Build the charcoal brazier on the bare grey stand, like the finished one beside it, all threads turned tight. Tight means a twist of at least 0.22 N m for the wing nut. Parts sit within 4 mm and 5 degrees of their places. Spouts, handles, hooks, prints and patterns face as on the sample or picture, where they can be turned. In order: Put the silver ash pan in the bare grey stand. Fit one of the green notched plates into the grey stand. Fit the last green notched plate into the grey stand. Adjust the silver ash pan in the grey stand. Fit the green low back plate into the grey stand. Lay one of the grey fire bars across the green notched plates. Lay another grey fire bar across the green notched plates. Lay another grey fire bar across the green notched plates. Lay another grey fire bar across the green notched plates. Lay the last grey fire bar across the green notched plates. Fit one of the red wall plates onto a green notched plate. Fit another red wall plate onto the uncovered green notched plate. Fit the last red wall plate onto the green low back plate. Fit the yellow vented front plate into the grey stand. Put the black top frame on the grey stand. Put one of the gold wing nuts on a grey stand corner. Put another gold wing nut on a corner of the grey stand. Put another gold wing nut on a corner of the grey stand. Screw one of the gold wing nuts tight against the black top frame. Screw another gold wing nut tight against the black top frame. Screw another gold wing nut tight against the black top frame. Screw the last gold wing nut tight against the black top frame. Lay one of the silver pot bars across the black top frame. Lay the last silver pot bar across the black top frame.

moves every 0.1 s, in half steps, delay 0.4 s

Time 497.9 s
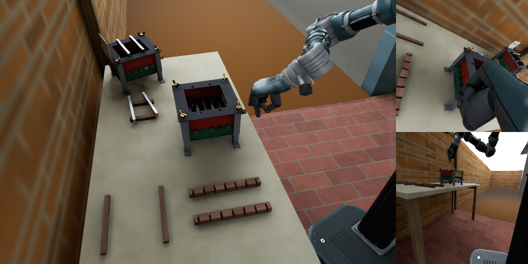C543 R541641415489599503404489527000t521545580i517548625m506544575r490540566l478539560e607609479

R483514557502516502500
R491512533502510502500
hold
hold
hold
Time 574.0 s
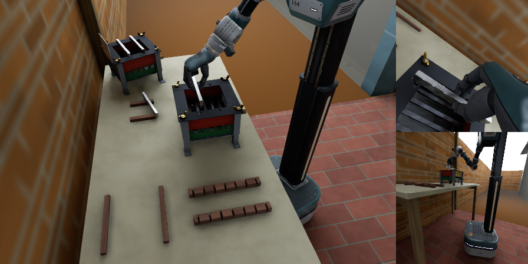C543 R492644457492600495402491482007t515531624i524553625m507553626r490543556l478542550e531631540

R498502496508502497500
R500504496506502496500
R500508498504500498500
R502514498
R502516500
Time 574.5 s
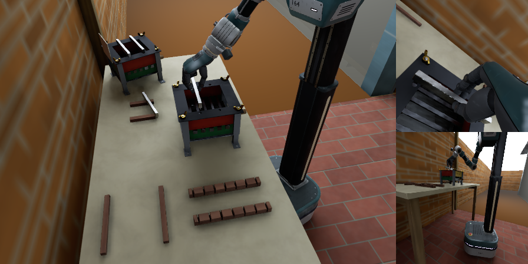C543 R491645456495600501402495482007t515531624i524553625m507553626r490543556l478542550e529631537

R502516500
R502514498
R504514498
hold
R502500500
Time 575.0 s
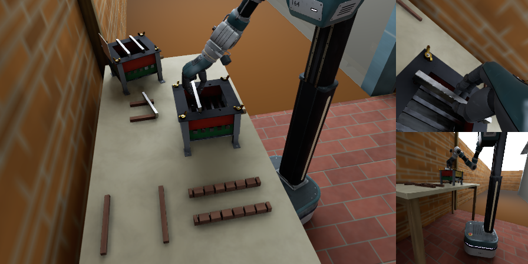C543 R490649456496600503402497482007t515531624i524553625m507553626r490543556l478542550e529631536

R502500500i499494498
hold
R502502500t501514496i499496498m499493497
Rt500505499i499498499m499498499
Rt500499500i500501500m500501500
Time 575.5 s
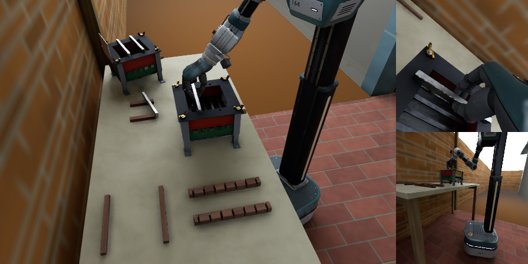C543 R490652456496600503402496482007t515531624i524553625m507553626r490543556l478542550e531632537

Rt500499500i500501500
Rt500499500i500502500m500502500
Rt500498500i500503500m500503500
Rt500495500i500508500m500507500r500499501l500499501
Ri500509500m500510499r500499502l501497503
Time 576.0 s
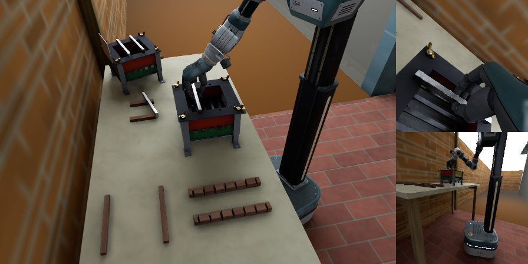C543 R490652456496600503402496482009t515530625i524554625m507554626r490543556l478542550e531632537

Rt500498499r500498506l500499504
Rt500502500r500499504l501498504
Rt500504500l501499505
Rr500498503
Rr500498503l500501503
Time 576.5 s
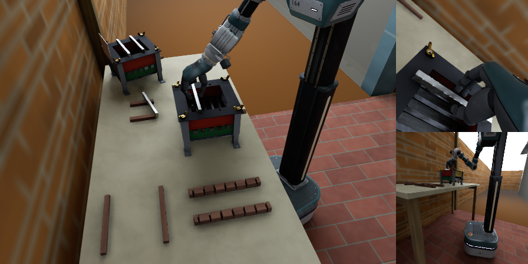C543 R490652456496600503402497482023t515524625i524563625m507563625r490542557l478540552e531632537

Rr500499503l500500502
hold
R504496498i500501500r500501501
R502478498r500501501
R498460502r500501501e478490494
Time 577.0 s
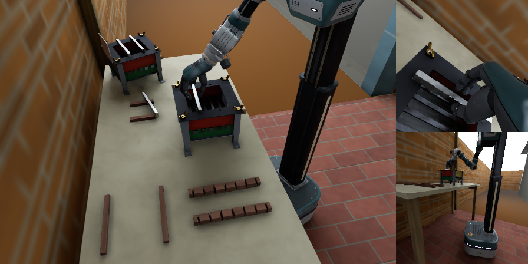C543 R490652456496600503402497482022t515528625i524565625m507565625r490539564l478539558e531632537

R478452520500496500500
R455456540500492502500r500500501
R435470557498488502500
R422488566498486502500
R418502570498486504500
R420510568498486504500
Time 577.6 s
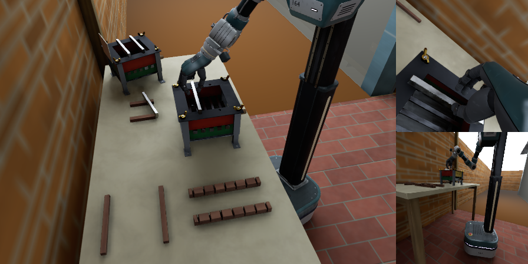C543 R488645458496600503402496481022t515528625i524566625m507565625r490540565l478539559e527630537

R427534560498488504500e506456571
R436560553498488504500
R442578549498490502500m499500500
R446582548498490502500
R448584546498490504500
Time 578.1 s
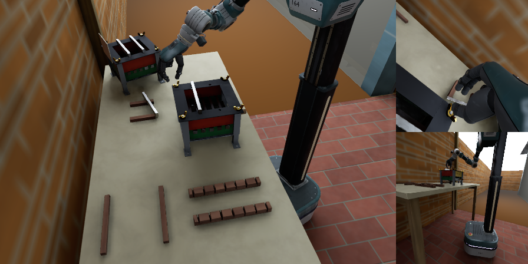C543 R467643475494600501405494469022t515528625i524566625m507565625r490540566l478539559e524619557

R448586544498492504500
R448586542498492502500
R453580538498492502500
R463562531498494502500
R476542522498496502500
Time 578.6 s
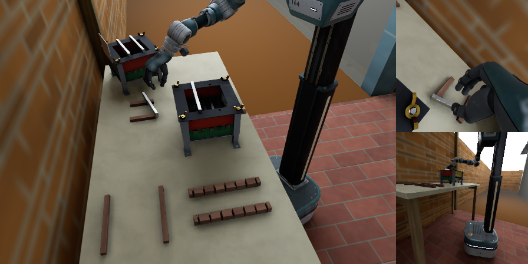C543 R450662489492600498409492460022t515528625i524566625m506565625r490540566l478539559e527613566

R489520511
R500506504
hold
hold
R504508502
